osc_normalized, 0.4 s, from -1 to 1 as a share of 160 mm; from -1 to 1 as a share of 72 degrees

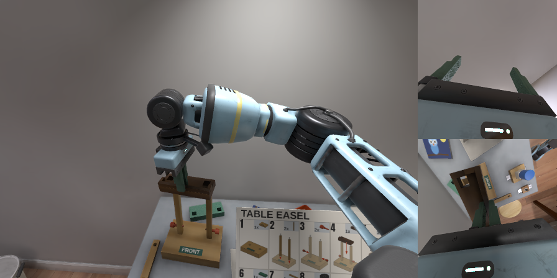R 469 -117 337, -3 -7 -100, -75 66 -2, 9. L 699 310 775, 99 -16 -2, 14 93 -33, 110. Base. Camera 118 -36 655, 81 -36 -46, -41 -91 0

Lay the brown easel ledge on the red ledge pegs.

[0.106, -0.107, -0.120, 0.049, -0.017, 0.091, 1.00, 0.000, 0.000, 0.000, 0.000, 0.000, 0.000, -1.00, 0.001, -0.002, 0.000]
